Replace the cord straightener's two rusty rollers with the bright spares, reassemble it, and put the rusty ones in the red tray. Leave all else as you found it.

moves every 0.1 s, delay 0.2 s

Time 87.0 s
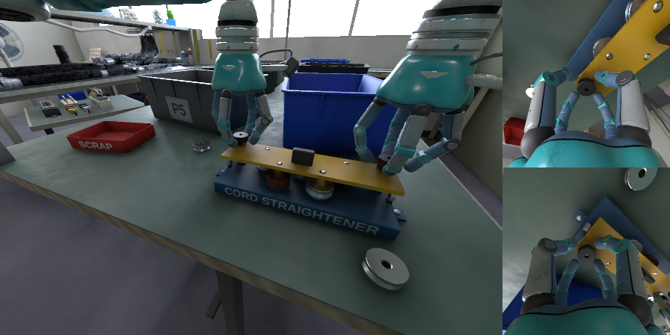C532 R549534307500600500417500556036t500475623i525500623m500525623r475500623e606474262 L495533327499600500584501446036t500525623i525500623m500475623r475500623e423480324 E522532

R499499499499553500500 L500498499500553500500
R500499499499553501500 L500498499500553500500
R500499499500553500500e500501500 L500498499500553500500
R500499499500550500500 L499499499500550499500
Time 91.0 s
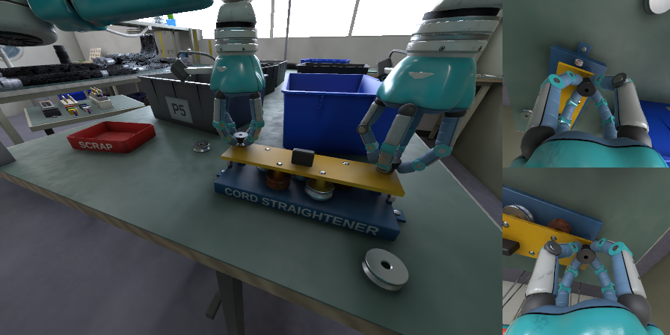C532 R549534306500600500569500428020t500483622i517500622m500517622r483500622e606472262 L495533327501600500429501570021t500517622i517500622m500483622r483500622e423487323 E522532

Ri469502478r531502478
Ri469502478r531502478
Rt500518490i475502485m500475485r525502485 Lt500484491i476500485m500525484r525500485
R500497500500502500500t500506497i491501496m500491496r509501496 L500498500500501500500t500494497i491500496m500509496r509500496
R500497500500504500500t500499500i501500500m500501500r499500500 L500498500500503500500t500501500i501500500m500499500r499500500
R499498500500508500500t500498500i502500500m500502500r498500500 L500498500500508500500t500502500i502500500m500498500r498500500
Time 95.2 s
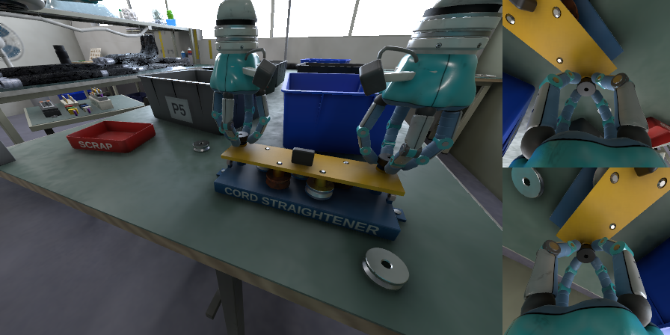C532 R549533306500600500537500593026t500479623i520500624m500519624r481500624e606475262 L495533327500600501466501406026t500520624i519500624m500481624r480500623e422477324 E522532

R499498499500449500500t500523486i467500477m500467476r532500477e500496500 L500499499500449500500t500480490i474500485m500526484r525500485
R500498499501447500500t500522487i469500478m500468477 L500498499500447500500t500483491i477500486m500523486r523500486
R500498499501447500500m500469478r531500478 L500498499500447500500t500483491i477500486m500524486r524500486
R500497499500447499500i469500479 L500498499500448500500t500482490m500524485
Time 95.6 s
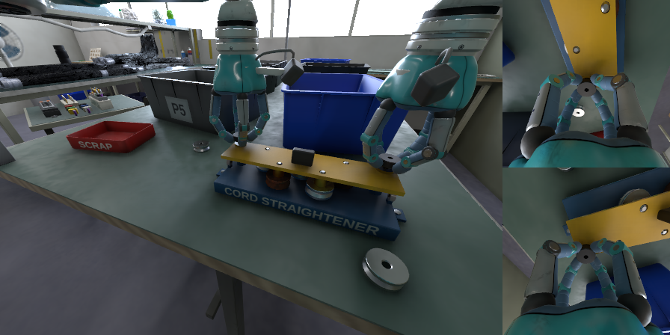C532 R549534306500600500476500597021t500482622i517500622m500516622r483500622e605475262 L495533327500600501527501404021t500518623i517500622m500483622r482500622e423478324 E522532

R500497499500447499500 L500498499500447500500i476500485m500525485r525500485
R500497499500447500500e499496501 L500498499500447500500t500481489m500526484
R500497499501447500500 L500498499500447500500i475500484r526500484
R500498499501447500500 L500498499499447500500i474500484m500527483r526500483
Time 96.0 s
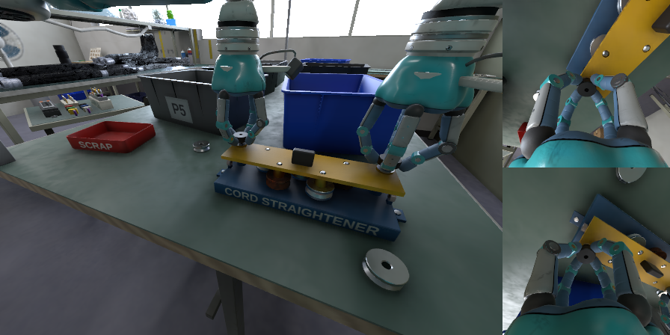C532 R549534306500600500414500552021t500482622i517500622m500516622r483500622e605474262 L495533327499600501587501451021t500518623i517500622m500483622r482500622e423480324 E522532

R501497499501448500500 L500498499499447500500t500479488i472500482m500528481r528500482
R501497499500448500500 L500498499500447500500m500529480r529500481
R500498500501447499500e499497501 L500498499500447500500t500478487i471500481
R500498500501447499500 L500498499500447500500i471499480m500530480r530499480e500500500
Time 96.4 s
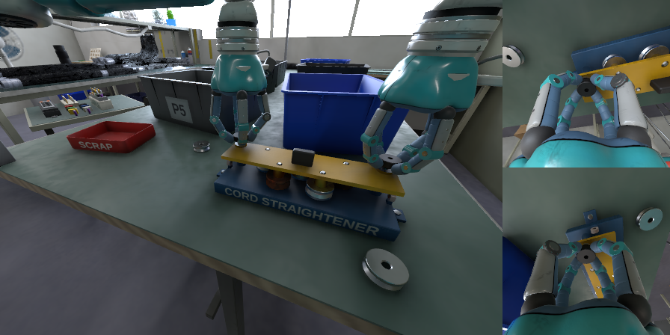C532 R549534306499600500403499478021t500482622i517500622m500516622r483500622e606474261 L495533327499600499597501526021t500517622i517500622m500483622r482500622e423481324 E522532

R501497500501447500500 L500498499500447501500m500530479
R501497500500447500500 L500498499500447501500t500477486i470499479m500531478r530499479
R500497500501447500500 L500498499500447500500i470499479r531499479
R500497500501447500500 L500498499500447500500i470499479r530499479
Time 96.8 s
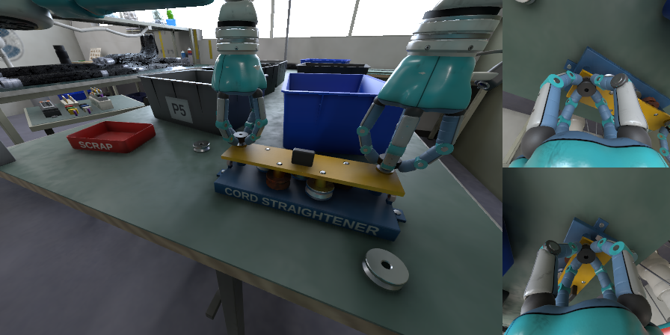C532 R549534306500600500446500416021t500482622i517500622m500516622r483500622e606473262 L495533327499600499551501586021t500517622i517500622m500483622r483500622e423482324 E522532

R500497500501447500500e499496501 L500498500499447500500
R500497500501447500500 L500498500499447500500
R500497501501447500500 L500498499500448500500
R500498501501450500500 L500498499500451500500
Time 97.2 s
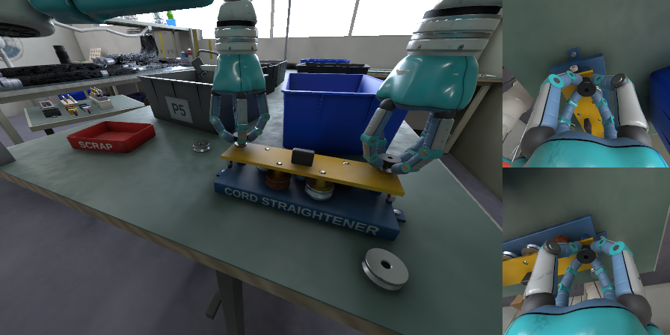C532 R549534306500600500521500402021t500482622i517500622m500516622r483500622e606472262 L495533327500600499476501597020t500517622i517500622m500483622r483500622e423484323 E522532

R500497500500469500500 L500498500500468500500
R500497500500489500500 L500498500500488500500
hold
hold
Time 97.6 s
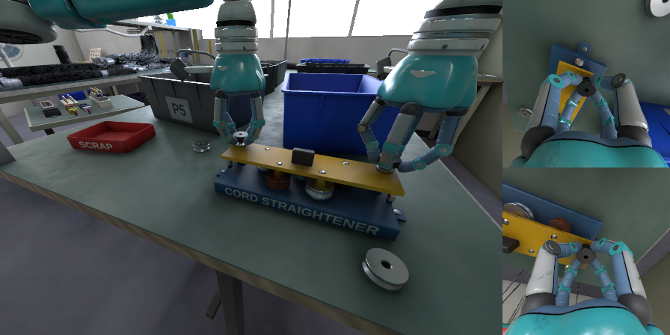C532 R549534306500600499570500429021t500482622i517500622m500516622r483500622e606472262 L495533327501600499428501569020t500517622i517500622m500483622r483500622e423486323 E522532

Rt500511494i483501491m500482491r517501491 L500498500500501500500t500488494i483499491m500517491r517499491
R499498500501503500500t500499500i499500500m500499500r501500500 L500498500500503500500t500501500i499500500m500501500r501500500
R499498500500508500500t500499500i501500500m500501500r499500500 L500498500500507500500t500502500i501500500m500499500r499500500
R499498500500514500500t500498500i502500500m500502500r498500500 L500498499500514500500t500502500i502500500m500498500r498500500
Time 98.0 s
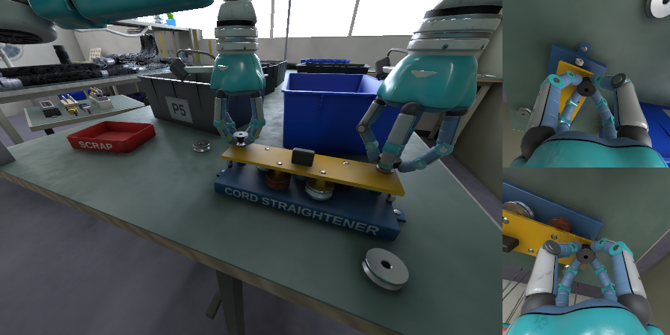C532 R549534306500600499570500429021t500482622i518500622m500517623r483500622e606472262 L495533327501600499428501569021t500518623i517500622m500483622r482500622e423486323 E522532

R499498500500530500500t500497499i503500499m500503499r497500499e500498500 L499499500500529500500t500503499i503500499m500497499r497500499
R500499500500545500500 L499499499500545500500t500504500i504500500m500495500r495500500
R500499499500552500500t500499500r498500499 L500498499500552499500t500504500i505500500m500494500r495500500
R499499499500552500500r499500500 L500498499500553499500
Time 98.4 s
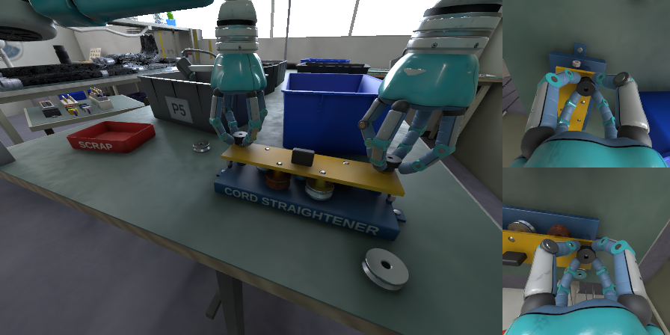C532 R549533306500600500543500410029t500479622i520500622m500521623r479500623e605472262 L495533328500600499454501589028t500521622i521500622m500479623r480500622e423485323 E522532

R499498499500553501500e499500501 L500499499501553500500m500498500
R499499499500554501500 L499499499501553500500
R500499499500553500500t500499501i502500501m500503501r498500501 L500498499500553500500
R500499499499553500500t500498501 L500498499500553500500
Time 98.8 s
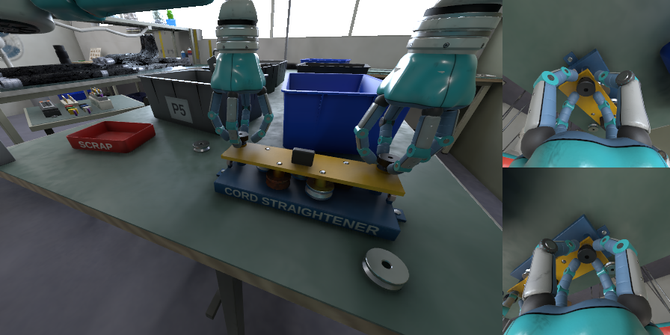C532 R549533306500600500468500405030t500478622i522500622m500521622r478500622e606472262 L495533327500600499529501596036t500525623i525500623m500475623r475500622e423483324 E522532

R500498499499553500500t500498501i502500501 L500499499500553499500
R500498499500553500500t500498500i502500500m500502500r498500500e500499500 L499499499500553499500
R500498499500553500500i502500500 L499498499501554500500
R500498500500553500500t500499500 L500498499501553500500
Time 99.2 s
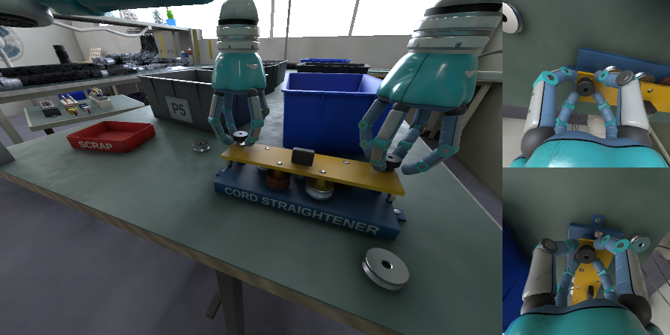C532 R549533306500600500411500455034t500476623i524500623m500524623r476500623e606473262 L495533327499600499588501548036t500525623i525500623m500475623r475500622e423481324 E522532

R500499500500553500500 L500499500500553500500
R499499499500553500500e500500500 L499499500500553500500
R499499499500554501500 L499498499500553499500
R500498499500554501500 L500498499500553499500
